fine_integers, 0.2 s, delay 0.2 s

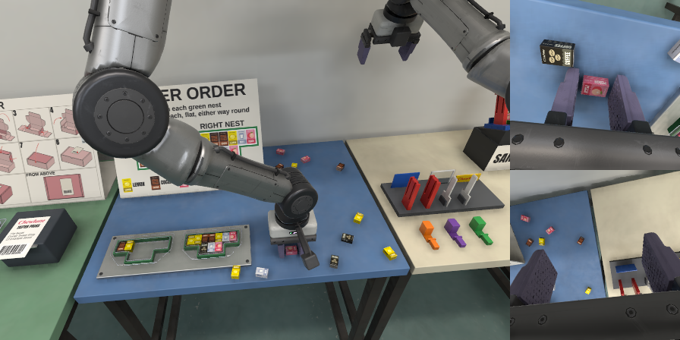R 269 -135 324, 37 0 -93, 0 -100 0, 94. L -55 137 17, 1 0 -100, 0 100 0, 35. Base. Camera -456 207 576, 78 0 -63, -6 -100 -6
26897,-13500,32352,30821,18,5979,9400,-5457,13714,1743,8,31357,15,3466,0,0,0

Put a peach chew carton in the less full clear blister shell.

26896,-13500,32355,30820,18,5978,9400,-5440,13740,1745,14,31359,24,2066,1,-5,2
